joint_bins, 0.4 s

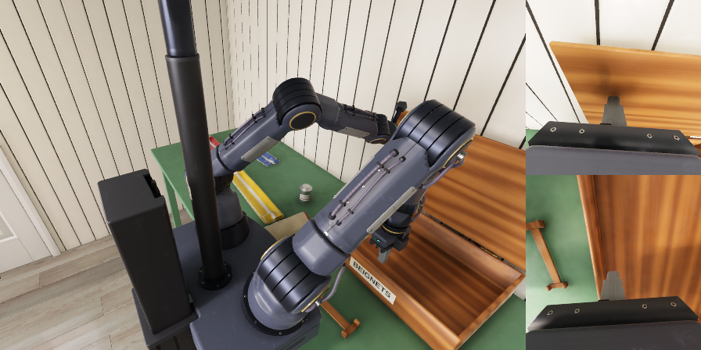R joints -9 41 -5 109 -29 35 -60, 439 -167 115, 0 0 -100, 100 -1 0, 0. L joints -59 62 -58 80 -17 3 51, 707 1 361, 91 0 -42, 0 -100 0, 0. Torso joints 593. Base. Camera -172 -469 794, 44 71 -55, 85 -53 -1

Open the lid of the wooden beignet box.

128 138 124 131 123 115 132 1 128 128 128 128 128 128 128 0 128 128 128 128
